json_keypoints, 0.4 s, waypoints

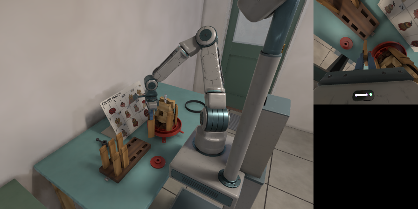R 425 -22 241, 0 0 -100, 73 -68 0, 11. Base. Camera -82 738 894, 45 -72 -53, -85 -53 1
{"arm": {"points": [425.4, -22.6, 361.0, 414.1, -11.6, 241.1, 436.8, -32.8, 241.0]}, "base": [0.0, 0.0, 0.000]}

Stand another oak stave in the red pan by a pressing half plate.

{"arm": {"points": [413.2, -125.7, 371.4, 409.6, -116.3, 251.4, 416.1, -135.2, 251.4]}, "base": [0.0, -0.1, 0.000]}
